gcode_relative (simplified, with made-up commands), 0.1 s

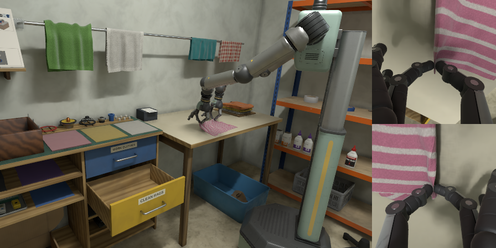R 627 -264 790, 10 5 -99, 99 -6 10, 0, tips 0 -11 145, 23 92 138, 0 7 146, -23 84 142. L 639 -6 827, 18 -13 -98, -98 5 -19, 0, tips 0 11 144, 23 -78 145, 0 -7 145, -23 -78 145. Base. Camera 84 1497 1286, 39 -88 -29, -91 -42 6

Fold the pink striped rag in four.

T1 G91 G1 X1.3 Y0.2 Z0.4
T1 M100 (thumb) 0.0 -1.0 0.0
T1 M100 (index) 0.0 1.1 -1.5
T1 M100 (middle) 0.0 1.1 1.0
T1 M100 (ring) 0.0 2.7 -1.2
T2 G91 G1 X0.0 Y0.0 Z0.0 A0.0 B0.0 C0.0 S0.0
